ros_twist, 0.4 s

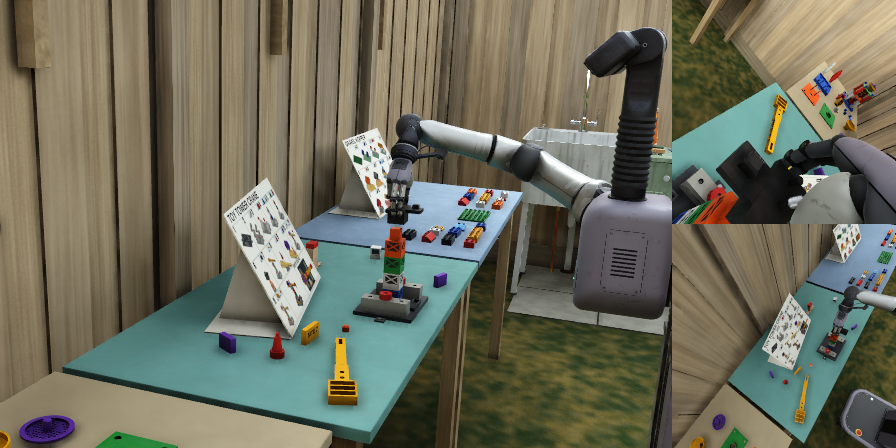R 532 -203 246, 0 1 -100, 0 100 1, 63, tips 13 1 105, 20 77 106, 6 77 106, -9 36 47. Base. Camera 110 1517 651, 31 -92 -25, -94 -33 4

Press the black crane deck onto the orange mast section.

twist: {linear: {x: -0.001, y: 0.001, z: -0.004}, angular: {x: 0.00, y: -0.01, z: 0.00}}
gripper: {position: 0.048}
thumb: {thumb_x: 0.000, thumb_y: 0.000, thumb_z: 0.000}
index: {index_x: 0.000, index_y: 0.000, index_z: 0.000}
middle: {middle_x: 0.000, middle_y: 0.000, middle_z: 0.000}
ring: {ring_x: 0.000, ring_y: 0.000, ring_z: 0.000}
cmd_vel: {linear: {x: -0.001, y: -0.001}, angular: {z: 0.000}}
